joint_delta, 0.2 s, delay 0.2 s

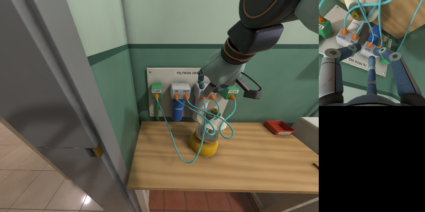R joints -17 -21 88 -13 66 -74, 449 66 362, 57 2 -82, -3 100 1, 25, tips 0 -35 147, 9 6 147, -13 7 147. Torso joints 21. Base. Camera 111 213 523, 82 3 -57, 4 -100 0

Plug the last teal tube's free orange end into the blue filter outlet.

R509455492512553479500t500500500i500500500m500500500 B500500500
